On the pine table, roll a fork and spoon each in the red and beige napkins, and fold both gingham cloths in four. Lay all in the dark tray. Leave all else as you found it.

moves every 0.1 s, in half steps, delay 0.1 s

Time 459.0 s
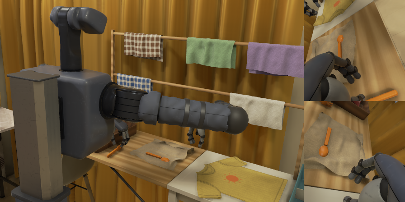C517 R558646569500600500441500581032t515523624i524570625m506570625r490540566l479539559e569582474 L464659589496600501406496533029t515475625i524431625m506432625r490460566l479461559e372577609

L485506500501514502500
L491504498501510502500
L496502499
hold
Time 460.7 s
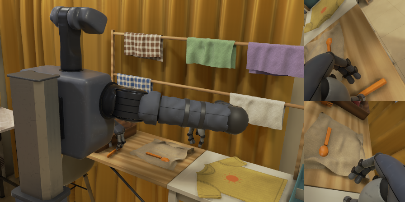C517 R558646568500600500441500581032t515523624i524570625m506570625r490540566l479539559e569582474 L460663589496600502410496544027t515474625i524432625m506433625r490460566l479461559e370580609

L493534504498504494500
L495528504498504494500
L497518503
hold
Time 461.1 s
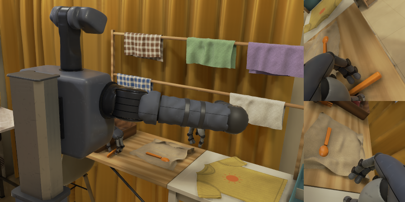C517 R558646569500600500441500581032t515523624i524570625m506570625r490540566l479539559e569582474 L459669590500600500411500546027t515474625i524432625m506433625r490460566l479461559e369585608

hold
Lt500496500i500504500m500503500
Lt500495499i499502499m500502499r500500499
Lt501489497i499505498m500505498r500500497l500500498
Lt501484495i499508498m500508497l501500497
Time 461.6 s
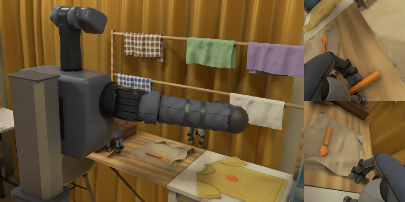C517 R558646569500600500441500581032t515523624i524570625m506570625r490540566l479539559e569582474 L459670590500600500411500546022t515472624i524435625m506435625r490460566l479461559e369586607

Lt501485496r500500497
Lt499506503i501498502m500498502r500500502l500500502
Lt499506502i500497501m500498501r500500502l500500502
Lt500500499i499500500m500501500r500500499l500499500
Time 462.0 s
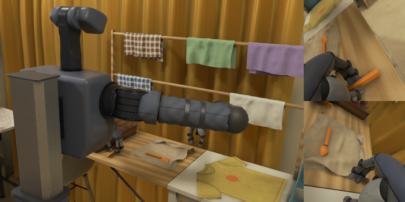C517 R558646569500600500441500581032t515523624i524570625m506570625r490540566l479539559e569582474 L459670590500600500411500546008t516462622i523439624m506439624r490460564l479461557e369586607

Lt500504500i500499500m500498500r500500501l500500501
Lt500504501m500498501
Lt499501502i501502501m500502501
Li500504500
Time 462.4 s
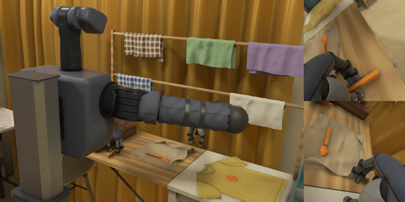C517 R558646569500600500441500581032t515523624i524570625m506570625r490540566l479539559e569582474 L459670590500600500411500546016t515468623i523437625m506437625r490460566l479461559e369586607

Lt500496500i500505500m500505500
Lt500495500i500506500m500505500
Lt500495500i500505500m500505500
Lt500501500i500506500m500505500
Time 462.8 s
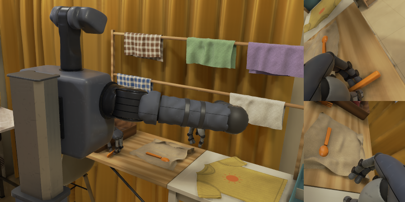C517 R558646569500600500441500581032t515523624i524570625m506570625r490540566l479539559e569582474 L459670590500600500411500546009t515465624i524441626m506442625r490460566l478461560e369586608

L500502500t500495498i499503499m500502499
Lt501488495i499505497m500504497r500500497l500499498
Lt502480493i498506497m500505496l501500497
Li498507497r500500497l501499497
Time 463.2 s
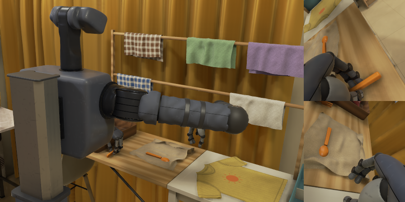C517 R558646568500600500441500581032t515523624i524570625m506570625r490540566l479539559e569582474 L459670590500600500411500546007t515465624i524444626m506444625r490460566l478461559e369586608

Lt502483494i498508497m499507496r500500497l501499497
Lt502484495r500500497
Lr500500497l500500498
Lr500500497l500500498
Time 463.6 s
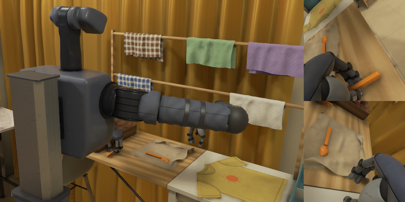C517 R558646568500600500441500581032t515523624i524570625m506570625r490540566l479539559e569582474 L459670590500600500411500546005t515463624i523443625m506443625r490460562l479460555e369586607

hold
Lm500508497r500499497l500499498
hold
hold
L504486499500498500500r500499499l500499498
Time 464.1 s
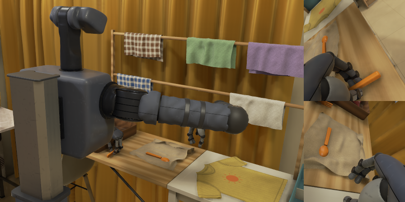C517 R558646568500600500441500581032t515523624i524570625m506570625r490540566l479539559e569582474 L459670590500600500411500546005t515463624i523443625m506443625r490459558l478459553e369586608

L506472498500496500500
L510464499500492500500
L514462498500488500500m499508496r499499499e506470505
L518470499500486500500
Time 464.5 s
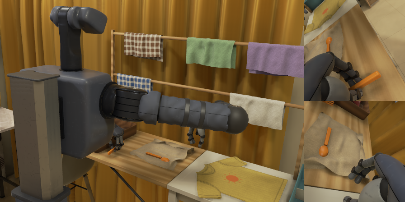C517 R558646569500600500441500581032t515523624i524570625m506570625r490540566l479539559e569582474 L460665590500600500410500543005t515463624i523443625m507443625r490458557l478458551e368583608

L523482499500482500500
L529488498500478500500
L533488498500474500500
L537490497500472500500
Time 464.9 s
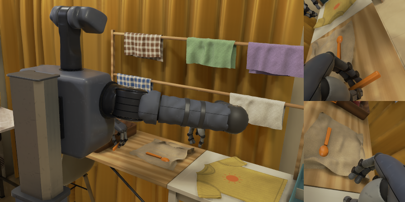C517 R558646569500600500441500581032t515523624i524570625m506570625r490540566l479539559e569582474 L465660589500600500405500530005t515463624i523443625m506443625r490458556l478458551e372578609

L541490498500468500500
L543492497500466500500
L545494497500464500500
L546494499502464499500
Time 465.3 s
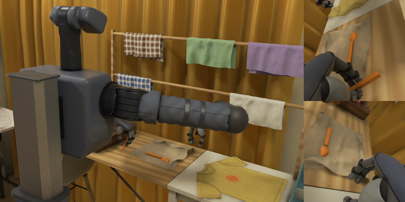C517 R558646568500600500441500581032t515523624i524570625m506570625r490540566l479539559e569582474 L474658589499600500400499507005t515463624i523443625m506443625r490458556l478458551e378580610

L546494499502464499500e537528499
L544496499500466500500e541524498
L542498500499468498500e543524496
L542500500501468498500e546522494
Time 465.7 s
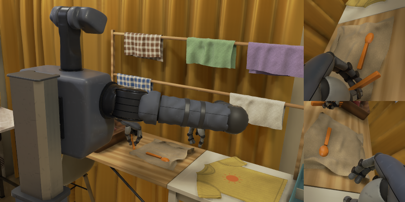C517 R558646569500600500441500581032t515523624i524570625m506570625r490540566l479539559e569582474 L484657589499600500402499480005t515463624i523443625m506443625r490458556l478458551e387586609

L542502500502468499500
L544502501500466500500
L546504501500466500500
L546506501500466500500
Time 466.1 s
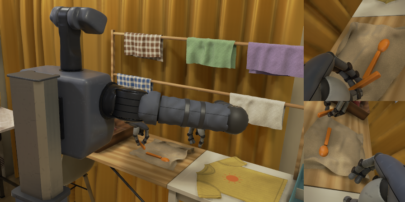C517 R558645569500600500441500581032t515523624i524570625m506570625r490540566l479539559e569582474 L494657589500600500410500456005t515463624i523443625m506443625r490458556l478458551e398591608

L547506503500466500500
L545508503502468499500
L542510502502470499500
L536510502500472500500e554510477
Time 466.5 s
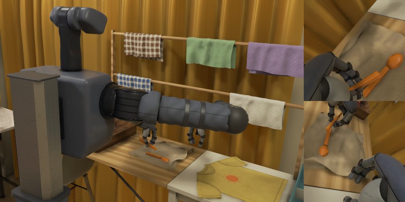C517 R558646569500600500441500581032t515523624i524570625m506570625r490540566l479539559e569582474 L504659590500600500424500435005t515463624i523443625m506443625r490458556l478458551e411596604

L532508501500474500500
L525510499502480499500
L518512499502484499500
L512514498502488499500
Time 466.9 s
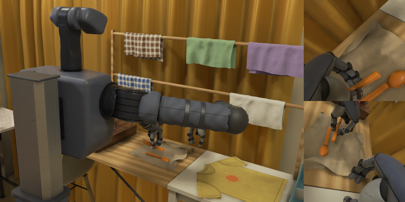C517 R558646569500600500441500581032t515523624i524570625m506570625r490540566l479539559e569582474 L512661590500600500438500421005t515463624i523443625m506443625r490458556l478458551e421599599

L508518498502490499500
L503522497504492499500
L503524497503494497500
L504520499503496497500
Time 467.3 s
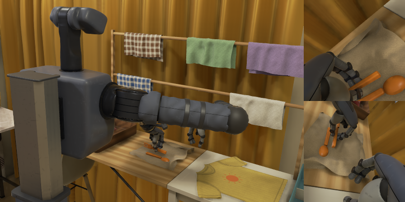C517 R558646569500600500441500581032t515523624i524570625m506570625r490540566l479539559e569582474 L514665590501600501445502416005t515463624i523443625m506443625r490458556l478458551e424602596

L502514499
L500508500502498499500
hold
hold
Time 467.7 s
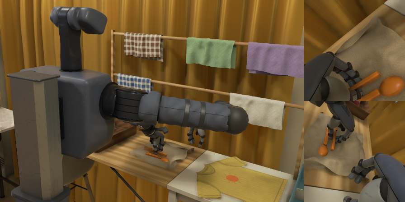C517 R558646569500600500441500581032t515523624i524570625m506570625r490540566l479539559e569582474 L514668589502600503447504415005t515463624i523443625m506443625r490458556l478458551e425604594

L498502501
L500504500498500501500t502488496i499506498m500506497r500499500
Lt501496499i500502499m500502499r500499500
L500500500t500501500i500499500m500499500r500501500
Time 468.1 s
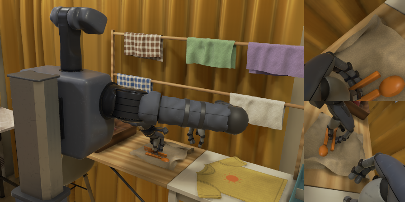C517 R558646569500600500441500581032t515523624i524570625m506570625r490540566l479539559e569582474 L514669590502600503447503415005t515463624i523443625m506443625r490457556l478458551e425605594

Lt500502500i500498500m500498500r500501500
Lt500503500i500497500m500497500
Lt500504500i500496500m500496500
Lt500505500i500495500m500495500r500500503l500502504
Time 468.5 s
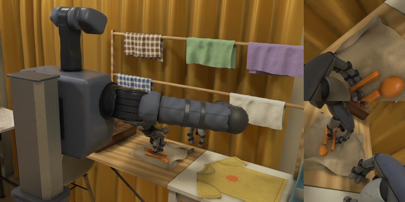C517 R558646569500600500441500581032t515523624i524570625m506570625r490540566l479539559e569582474 L514669589502600503447503415011t515466624i524440625m506440625r490458556l478458551e425605594

Lr500501504l500501503
Lr500501507l501502506
hold
Lr500501504l500500503
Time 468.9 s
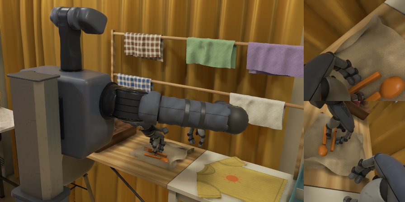C517 R558646569500600500441500581032t515523624i524570625m506570625r490540566l479539559e569582474 L514669590502600503447503415019t515470624i524436626m506436625r490459562l478460555e425605594

L501500502r500500502l500500502
Lr500500502l500500502
Lr500500502
L500498500t500502500i500498500m500498500
L500494500
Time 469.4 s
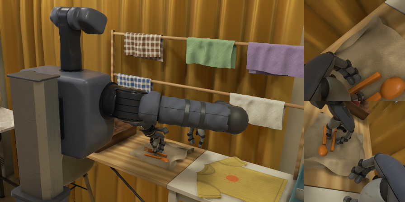C517 R558646569500600500441500581032t515523624i524570625m506570625r490540566l479539559e569582474 L514669590502600503447503415020t515470624i524436626m506436625r490460565l478460559e425605594

L498488501500502500500l501501501
L496482499e498486507
L496476499499502502500e497480509
L494476500499504502500e495482510
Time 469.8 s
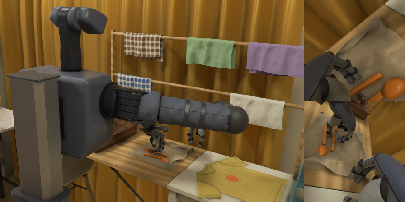C517 R558646569500600500441500581032t515523624i524570625m506570625r490540566l479539559e569582474 L514667590502600503447503416024t515472624i524434626m506434625r490460566l479461560e425603595

L494478500498506501500t500504500i500496500m500496500
L491480498498508501500
L489482499501512502500
L484482501501516504500
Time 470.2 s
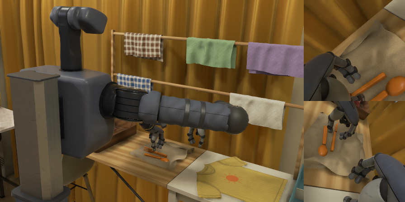C517 R558646569500600500441500581032t515523624i524570625m506570625r490540566l479539559e569582474 L513662589501600501443501418029t514475624i524431626m506431625r490460566l479461560e423600597

L479484500502522506500
L477484501504526507500
L475484501506530507500
L473486502506532507500
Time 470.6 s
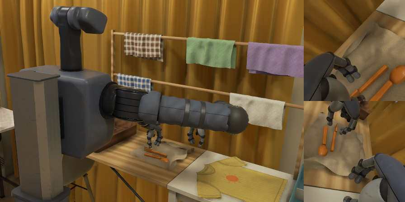C517 R558646569500600500441500581032t515523624i524570625m506570625r490540566l479539559e569582474 L508658590497600504430501428031t514476624i524430626m506430625r490460566l479461560e418596601

L473486502506532507500e468470520
L473488502506530507500
L475488501506528505500
L477490501506526505500
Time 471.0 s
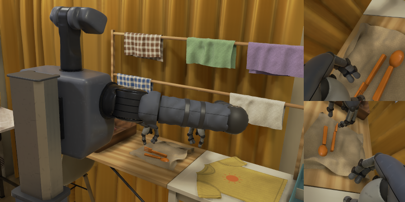C517 R558646569500600500441500581032t515523624i524570625m506570625r490540566l479539559e569582474 L502655590494599510415500447031t514476624i524430626m506430625r490460566l479461560e411590605

L482492501506522505500
L488496502505516503500
L492496500502510501500
hold
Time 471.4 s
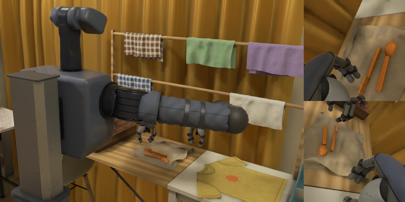C517 R558645569500600500441500581032t515523624i524570625m506570625r490540566l479539559e569582474 L498653591493599516407500462031t514476624i524430626m506430625r490460566l479461560e407587607

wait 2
Lt501502500i500498500
Lt501509502i499489502m499509494
Lt500521502i496477502m499522478
Lt500530499i496470499m500526459
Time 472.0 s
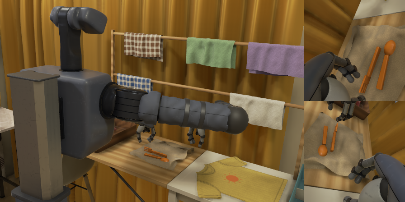C517 R558646569500600500441500581032t515523624i524570625m506570625r490540566l479539559e569582474 L498653591493598516407500464034t515479625i524427626m506432624r490460566l479461560e406587607

Lt500527497i495476496m499517460
Lm500505473
Li495495498m501501490
Lm501500495
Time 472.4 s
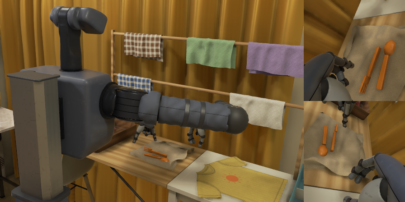C517 R558646569500600500441500581032t515523624i524570625m506570625r490540566l479539559e569582474 L498653591493598516407500464068t515510624i518398625m505457580r490460566l479461560e406587607

hold
Rt500499500i500502500
Rt500492502i499511502m499492496
Rt500479502i496523502m499481479
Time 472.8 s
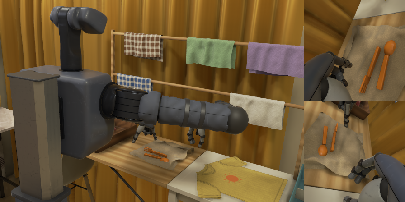C517 R558646569500600500441500581032t515523624i524570626m506570625r490540566l479539559e569582474 L498653591493598516407500464071t515512623i515395624m506457575r490460566l479461560e406587607

Rt500470500i495530499m499474460
Rt501473497i495524496m500483458
Ri496513496m501494471
Ri496505498m501498491
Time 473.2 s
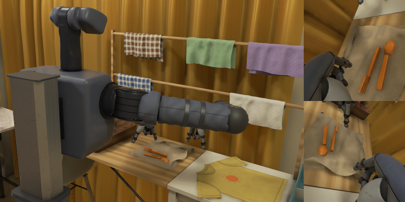C517 R558646569500600500441500581062t515495625i519601626m505544588r490540566l479539559e569582474 L498653591493598516407500464071t515512623i515395624m506457575r490460566l479461560e406587607

Rm501499495
hold
hold
hold
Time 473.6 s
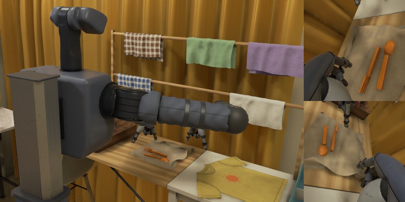C517 R558646569500600500441500581071t515488623i515605624m506543575r490540566l479539559e569582474 L498653591493598516407500464071t515512623i515395624m506457575r490460566l479461560e406587607

hold
R496500499502500499500t500512502i500494502 L498500501502502499500t500489501i500506501
R491502497503498497500t500517502i500489502 L496502499504506501500t500484501i500511501
R486504494504496493500i500488501 L493502498505510503500t500485501i500512501
R479506492506494492500t500511500i500489500 L491500498507512502500t500488500i500513500
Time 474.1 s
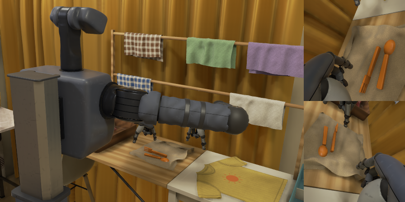C517 R557646568501600501440500580059t516497625i515600625m507543574r490540566l479539559e569582473 L498653591493598518406500466059t515503624i515401625m506457575r490460566l479461560e406587607

R472506492508492491500t500510499i500490499 L489502499511516503500t500487500i500513500
R469508488509492489500t500511499i500488500 L487504498513520502500t500487500i500513500
R467510487511492486500t500512500i500488500 L484504496513522502500t500488500i500513500e489482505
R462512486512490486500t500511500i500487500 L484502496516524504500t500490500i500513500e491482505
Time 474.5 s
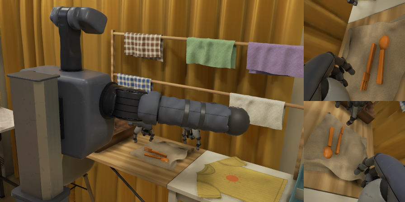C517 R552647567508599507436500577038t516511624i515585625m507543574r490540566l479539559e569582469 L495654591494596526403500478035t515487624i515417625m506457575r490460566l479461560e404586608

R462514484512490486500t500501500i500495500 L485504498516526504500t500499500i500503500m500500499e489490503
R462514484514490485500t500503499i500494499r500500499 L485506498515526502500t501493499i501507499m500500497r500500498l500499498e486496502
R462512486514490485500t499500500i500497500r499500500 L484504496516524499500t500498500i500502500m500499500r501500500l500499500e486496502
R465514488514490485500t500503500i500496500 L484506496516524499500t500496499i500506499m500499500r500500499e484496503
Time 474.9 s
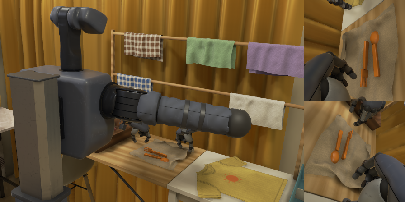C517 R544650564519597518431500572025t516519624i515575625m507543574r490540566l479539559e568582465 L492654591499592538400500497023t515480624i515427625m506457574r490460566l479461559e401583609

R469514488513492488500t500503501r500500501 L485506498515522500500t499500500i499500500m500500502r500500501l500500501e484498503
R471514488513492488500t500504500i500496500r501500500 L487506498514520498500t500495499i500504499m499500500r499500500e482500503
R474514489513492488500t501512498i501488498m500500498r500500498l500500498 L490508495514520498500t500501501i500499501m500500501r500500501
R476514490514494490500t500504499i500497499m500501500r500500499l501500500 L489510497514520498500t501496500i501504500m500500499r500500499l500500499
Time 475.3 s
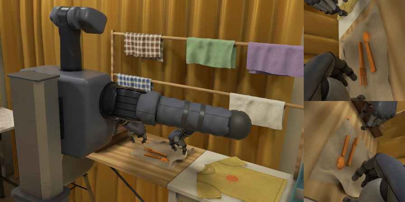C517 R537653561527592529426500567019t515522625i515571625m507543574r490540566l479539559e568583462 L489656590507587549401500514017t515476624i515431625m506457574r490460566l479461560e398582609

R479518492515494489500t500498500i500503500r500500501 L489512497515520495500t500502501i500498501m500500501r500500501l500501500
R478520490517492487500i499507501l500500501 L488514495515520495500
R478522490516492485500r500500501 L488516495515520495500m500500501r500500501
R478522490516494485500 L489518497515522495500
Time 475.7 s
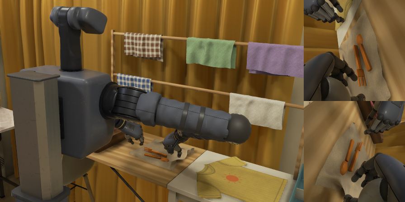C517 R532657560533585541422500563017t515525624i516569625m507544574r490540566l479539559e567585459 L487658590517581557404500529017t515475625i516431625m506457574r490460566l478461560e394585609

R479522492517494487500 L491518497515522493500t500501500
R481522491517494488500 L491518497515520493500
R481520491517494488500 L491520497513518494500
R483518493515494489500 L491518498512516492500e482514497
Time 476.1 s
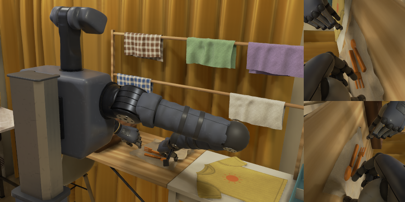C517 R528661558539575553420500559019t515523624i515570625m507544574r490540566l478539559e565591457 L486662589530573562410500544018t515476625i515430625m506456575r490460566l478461560e389589609

R486516496514494490500 L493514498510514493500e482514497
R491514497512496490500 L493512498507510496500
R493510496507498494500 L496508499505508496500
R495504497503498497500 L498504501
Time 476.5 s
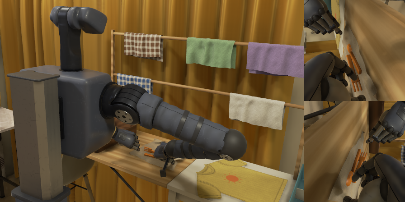C517 R525665557542566562417500556019t515523624i515570625m507544574r490540566l478539559e563596454 L484665589540566563416500554019t515476625i515430625m506456575r490460566l478461560e385592608

R498502501504498499500 L498502501502502499500
hold
R499500498
hold
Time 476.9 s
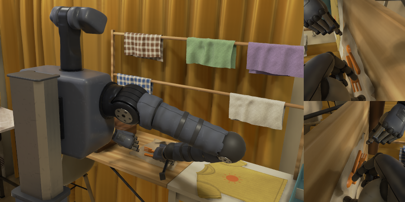C517 R524665557542564564417500555019t515523624i515570625m507544574r490540566l478539559e563597454 L484665589542564564417500556019t515476625i515430625m506456575r490460566l478461560e384593608

R500500500 L500502500
R500506500 L500506500
R500512500 L502512499
R500518500 L501518498
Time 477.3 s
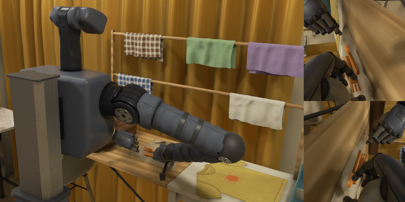C517 R524666557542564564417500555019t515523624i515570625m507544574r490540566l478539559e563597454 L484666589542565564417500555019t515476625i515430625m506456575r490460566l478461560e384594608

R499522498 L501522498
R499520498 L501520498
R500516500t500502500i500498500 L501514498t500498500
R498508501t500504500 L501508498t500494499i500505499m500500499r500500499l501499499
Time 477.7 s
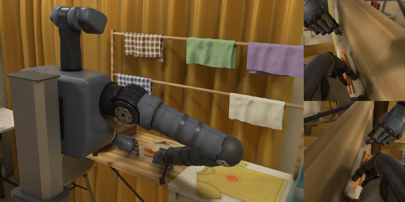C517 R524670557542564564417500555019t515523624i515570625m507544574r490540566l478539559e562600454 L485670588542564564417500556019t515477625i515430625m506457575r490460566l478461560e384598607

R496504501t501509499i501493499m500500498r500500497l501500498 L503506497t501488498i501510498m500500497r500500497l501499498
R497504503t502514497i502487497m500500497 Lt502484496i502514496l501500497
R497502503t502514497i502487497m500500497r500500497l501501497 L502504499i502513497m500500497r500500497l501500497
Ri502489497m500500497r500500497 L502504499t502491498i502510498m500500497r500500497
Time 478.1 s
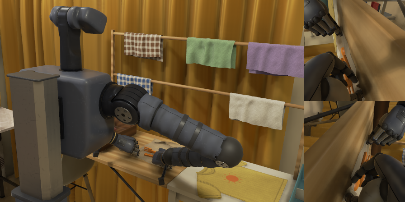C517 R523671557542564564417499555006t515533623i516563624m507544572r490540564l479539558e561601454 L485671588543564564417500556002t515464622i516439623m506457572r490460564l479461557e385599607

R498502501t501506499i501493499m500500497r500500497l501500497 L502504499t501496499m500500497r500500497l501500498
R496502501t501504499i501495499m500500497r500500497l500500498 L502504499t501497500i501506499m500500497r500500497l500500498
R497502503t500504499i500495499m500500497r500500497l500500498 L502504499t501496499i501506498m500500497r500500497l500500498
R497502503t500504499i500495499m500500497l500500498 L502504499i501506499m500500497l500500498
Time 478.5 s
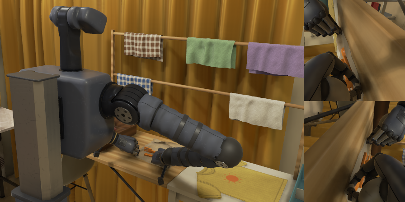C517 R523671558542564564417500555000t516540621i517555622m507544568r490540560l479540555e561602455 L486671587543564564417500556000t516460622i517444623m507457568r490460561l479461555e386599606

R494502502t500505499m500500497r500501497l500501498 L504504499t501494498i501506498m500500497r500499497l500499498
R495502504i501495499m500500497l500501498 L503504497m500500497l500499498
R495502504t501507498i501494498 L503504497t501493498i501506498
Rm500501498r499501499l500501499 L503504497m500499498r499499499l500499499
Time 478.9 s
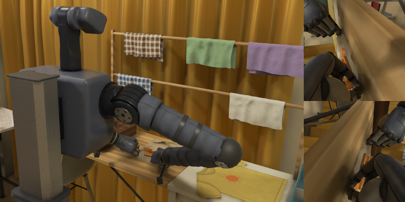C517 R522671558542564564417500555000t516540622i517554623m507544564r491541557l479541552e561603456 L487671587542564564417500555000t516460622i517446623m507456565r490459558l479460552e387599606

R498504501i501494498l500501499e503498510 L504504499
R498504501e502498508 Lt501492498m500499499r500499499l500499499
Rr500501499 L502504499r500499499
Rt501508498
